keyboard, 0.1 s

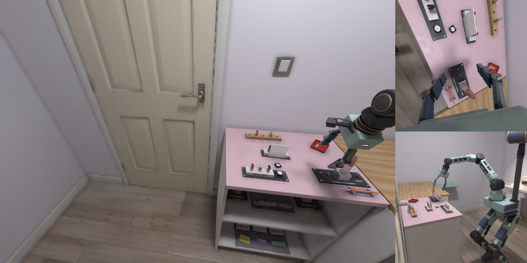R 514 426 461, 9 93 36, 13 -37 92, 90. Base. Camera 583, 0 57 82, 100 0 0

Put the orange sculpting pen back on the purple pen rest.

> a20 f5 w10
